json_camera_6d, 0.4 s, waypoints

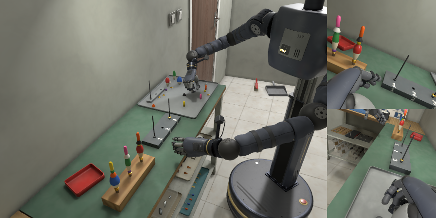R 197 -104 1421, 34 89 30, -54 44 -72, 12, tips 18 28 107, 17 66 107, 6 43 74, -10 40 66, -21 39 59. L 104 128 987, -6 1 100, 100 -6 6, 96, tips 15 12 123, 21 -106 124, 4 -106 125, -12 -107 122, -28 -104 102. Base. Camera 755, -5 -84 -54
{"right": {"position": [0.197, -0.104, 1.421], "rotation": [0.772, -0.080, -0.630, -0.539, 0.441, -0.717], "gripper": 0.012, "thumb": [0.018, 0.028, 0.107], "index": [0.017, 0.066, 0.107], "middle": [0.006, 0.043, 0.074], "ring": [-0.010, 0.040, 0.066], "little": [-0.021, 0.039, 0.059]}, "left": {"position": [0.104, 0.128, 0.987], "rotation": [-0.055, -0.998, 0.002, 0.996, -0.055, 0.065], "gripper": 0.096, "thumb": [0.015, 0.012, 0.123], "index": [0.021, -0.106, 0.124], "middle": [0.004, -0.106, 0.125], "ring": [-0.012, -0.107, 0.122], "little": [-0.028, -0.104, 0.102]}, "base": [0.000, 0.000, 0.000]}

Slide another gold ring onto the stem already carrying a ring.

{"right": {"position": [0.270, -0.120, 1.490], "rotation": [0.810, -0.130, -0.572, -0.459, 0.468, -0.756], "gripper": 0.012, "thumb": [0.018, 0.028, 0.108], "index": [0.017, 0.066, 0.107], "middle": [0.006, 0.044, 0.074], "ring": [-0.010, 0.040, 0.065], "little": [-0.021, 0.039, 0.059]}, "left": {"position": [0.104, 0.128, 0.987], "rotation": [-0.056, -0.998, 0.003, 0.996, -0.056, 0.065], "gripper": 0.096, "thumb": [0.015, 0.012, 0.123], "index": [0.021, -0.106, 0.124], "middle": [0.004, -0.106, 0.125], "ring": [-0.012, -0.107, 0.122], "little": [-0.028, -0.104, 0.102]}, "base": [0.000, 0.000, 0.000]}
